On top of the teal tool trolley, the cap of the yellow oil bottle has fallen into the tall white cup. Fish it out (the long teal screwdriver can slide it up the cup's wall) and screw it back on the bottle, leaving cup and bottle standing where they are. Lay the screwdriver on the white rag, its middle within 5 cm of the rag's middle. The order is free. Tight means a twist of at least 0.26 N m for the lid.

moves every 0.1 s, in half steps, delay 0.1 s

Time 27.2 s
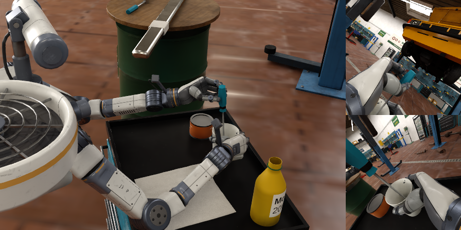C533 R551702539477541588597499526079t515501625i521595626m504595626r488593622l473593608e491692441 L542662538576499435442542431019t517472624i521437626m504441625r487446621l472443609e426689555

hold
L501500501503500500500
hold
hold
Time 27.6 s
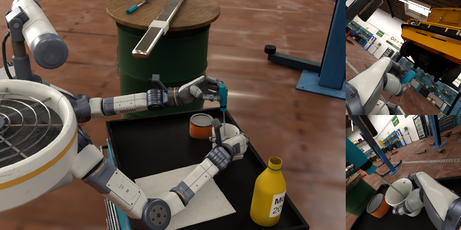C533 R551702539477541588597499526079t515501625i521595626m504595626r487593622l473593608e491692441 L542662538576500435441544432019t517472624i521437626m504441625r487446621l472443609e427688556

L500500497
Lr501504498
L500498497
L500498497
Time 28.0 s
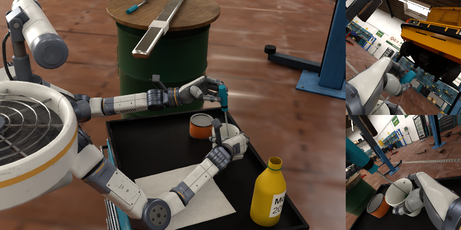C533 R551702539477541588597499526079t515501625i521595626m504595626r487593622l473593608e491692441 L542662538576500435441544432019t515472624i521438626m504440625r487444621l472443609e427688556

Lt505463484
hold
hold
L497498497
